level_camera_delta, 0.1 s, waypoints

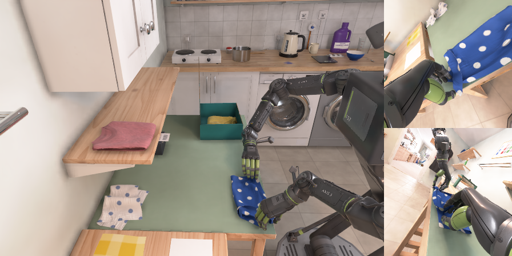R 261 779 881, -4 79 -61, -15 -61 -78, 15, tips 15 31 124, 21 64 126, 4 59 125, -13 63 122, -28 65 110. L 264 783 640, 1 100 -1, 100 -1 -4, 31, tips 15 -24 124, 21 -71 126, 5 -69 126, -13 -71 122, -29 -70 110. Base. Camera 1625, -1 51 86, 100 3 0

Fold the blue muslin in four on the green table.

R501497500501500499507t500497500i500501499m500506500r500502500l501502500 L500500500500499500507t500504500i500497500m499496500r500498500l500496500 B500500500
